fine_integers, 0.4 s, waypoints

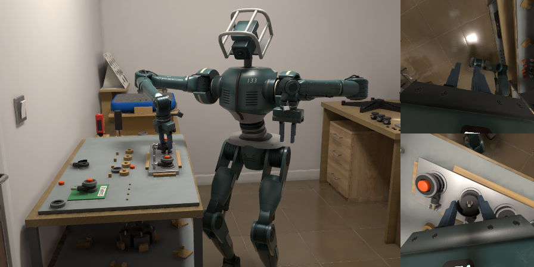R 346 -272 74, -16 -3 -99, 32 94 -9, 48. L 360 310 172, -1 -1 -100, 0 -100 1, 31. Base. Camera 1883 786 585, -84 -48 -24, -49 87 -2
34618,-27170,7412,-5016,-29417,917,4768,36004,31040,17204,31347,1,-205,3076,0,0,0

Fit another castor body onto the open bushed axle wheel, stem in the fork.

34750,-27193,6422,-4857,-28593,-409,3772,35992,31056,17201,31348,0,-206,3076,7,10,-3
